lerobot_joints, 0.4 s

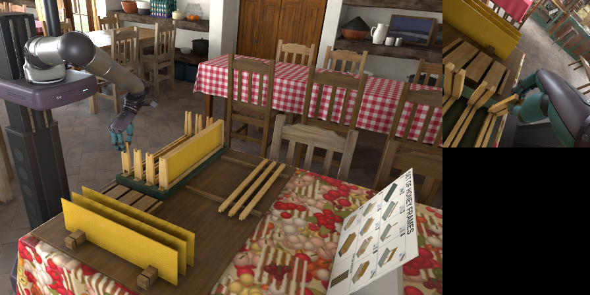R joints 19 78 58 117 90 -95 8, 373 54 915, 4 -4 -100, -5 -100 4, 5, tips 16 35 124, 25 54 126, 7 56 125, -10 43 56, -22 42 51. Torso joints 825. Base. Camera 1234 -802 1526, -41 79 -45, 88 48 5
{"j1.pos": 19.2, "j2.pos": 78.1, "j3.pos": 57.9, "j4.pos": 117.3, "j5.pos": 89.6, "j6.pos": -95.3, "j7.pos": 8.3, "grip.pos": 5, "thumb_x.pos": 15.7, "thumb_y.pos": 35.4, "thumb_z.pos": 124.1, "index_x.pos": 24.7, "index_y.pos": 54.4, "index_z.pos": 125.6, "middle_x.pos": 6.8, "middle_y.pos": 55.6, "middle_z.pos": 125.0, "ring_x.pos": -9.9, "ring_y.pos": 43.1, "ring_z.pos": 55.8, "little_x.pos": -22.1, "little_y.pos": 42.1, "little_z.pos": 50.7, "t1.pos": 824.6, "forward.pos": 0.0, "left.pos": 0.0, "turn_left.pos": 0.0}

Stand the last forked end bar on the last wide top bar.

{"j1.pos": 18.2, "j2.pos": 78.9, "j3.pos": 57.3, "j4.pos": 116.5, "j5.pos": 89.3, "j6.pos": -95.1, "j7.pos": 8.9, "grip.pos": 0, "thumb_x.pos": 19.2, "thumb_y.pos": 53.4, "thumb_z.pos": 117.2, "index_x.pos": 21.6, "index_y.pos": 44.2, "index_z.pos": 121.9, "middle_x.pos": 5.8, "middle_y.pos": 48.3, "middle_z.pos": 121.6, "ring_x.pos": -10.0, "ring_y.pos": 43.3, "ring_z.pos": 55.8, "little_x.pos": -21.6, "little_y.pos": 41.7, "little_z.pos": 50.7, "t1.pos": 824.6, "forward.pos": 0.2, "left.pos": 0.0, "turn_left.pos": 0.0}
